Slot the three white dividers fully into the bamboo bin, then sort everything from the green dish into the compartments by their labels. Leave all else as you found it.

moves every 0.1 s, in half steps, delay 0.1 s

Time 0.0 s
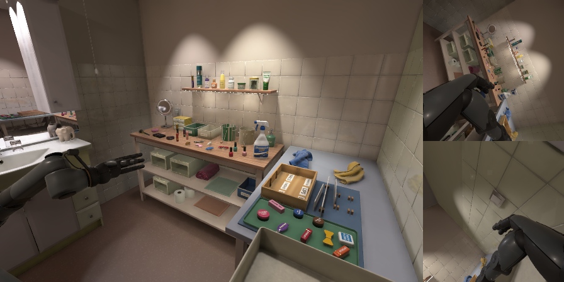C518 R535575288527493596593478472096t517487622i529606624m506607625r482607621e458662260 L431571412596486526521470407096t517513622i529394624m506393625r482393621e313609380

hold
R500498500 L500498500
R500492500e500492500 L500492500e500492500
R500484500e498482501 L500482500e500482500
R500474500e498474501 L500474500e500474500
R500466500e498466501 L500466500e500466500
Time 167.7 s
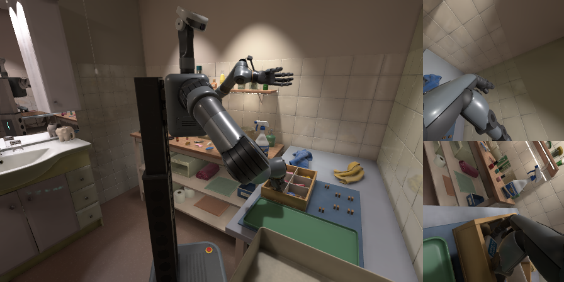C518 R580630450537593502510493599029t516514623i526574625m506545563r486542556e519548357 L592496501570486430429470436096t517513622i529394623m506393625r482393621e506534588

Rt500497500i500504500
Rt500497500i500504500
Ri500504500
Rt500497500
Rt501497500i500503500
R500500500
hold
Ri500499500
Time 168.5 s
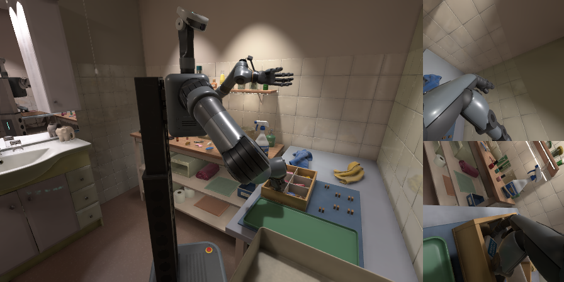C518 R580630450537593502510494599035t517511623i527580625m506545563r486542556e519548357 L592496501570486430429470436096t517513622i529394623m506393625r482393621e506534588

Ri500498500
R500496500
R500474500
R500446500t500501500i500501500m500499503r500499502
R500420500t500503500m500499507r500499505
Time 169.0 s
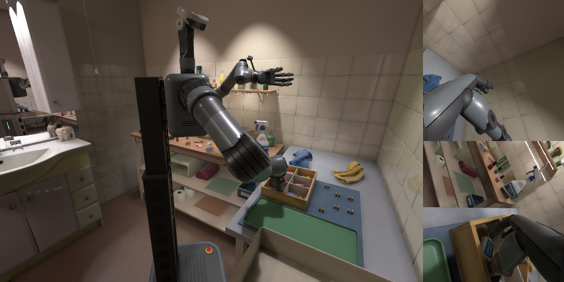C518 R580624450537593502510494599035t517510623i526578625m506544564r487542557e520544355 L592496501570486430429470436096t517513622i529394623m506393625r482393621e506534588

R498402501t500499500i501505500m500498507r500500506
R498394501t500493500i501510500m500500506r500499506
R498398501t500487500i502514500m500501505r500499505
R500410500t500484500i502516500r500499504
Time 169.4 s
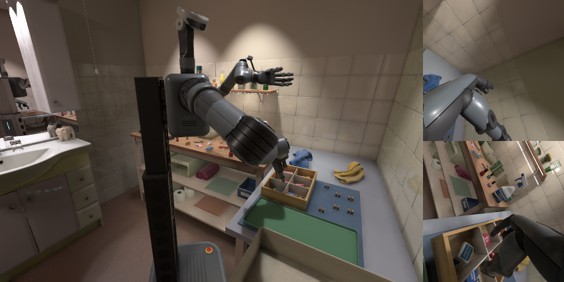C518 R580605450537593502510493599041t517507623i527585625m506543572r487541563e521534352 L592496501570486430429470436096t517513622i529394623m506393625r482393621e506534588

R500426500t500483499i501514500
R500448500t500488498i501511499m500500501
R500466500i501506499
R500482500
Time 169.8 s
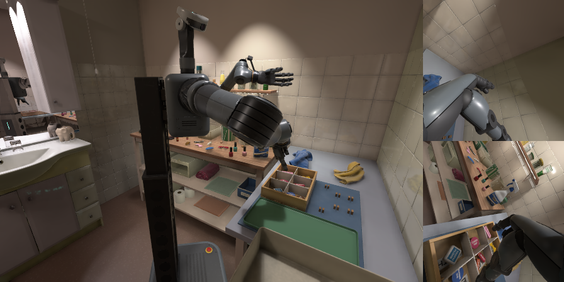C518 R580591450537593502510494599070t517488622i529604624m506544574r487540566e521521349 L592496501570486430429470436096t517513622i529394623m506393625r482393621e506534588

Rt500499500
hold
hold
hold
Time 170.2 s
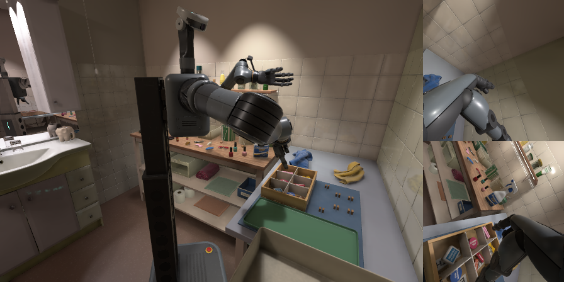C518 R580590450537593502510494599071t517487622i529604624m506544575r487540566e521520349 L592496501570486430429470436096t517513622i529394623m506393625r482393621e506534588

hold
hold
hold
hold
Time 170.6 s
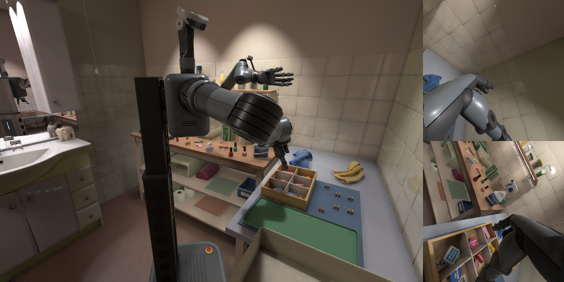C518 R580590450537593502510494599071t517487622i529604624m506544575r487540566e521520349 L592496501570486430429470436096t517513622i529394623m506393625r482393621e506534588

hold
hold
hold
hold
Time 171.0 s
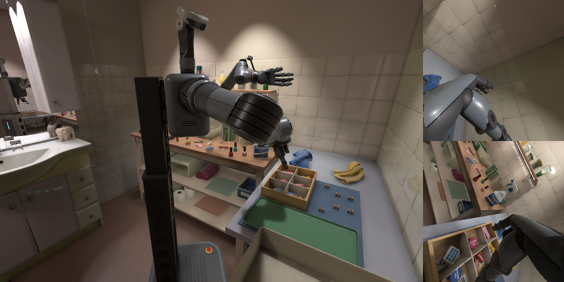C518 R580590450537593502510494599071t517487622i529604624m506544575r487540566e521520349 L592496501570486430429470436096t517513622i529394623m506393625r482393621e506534588

done
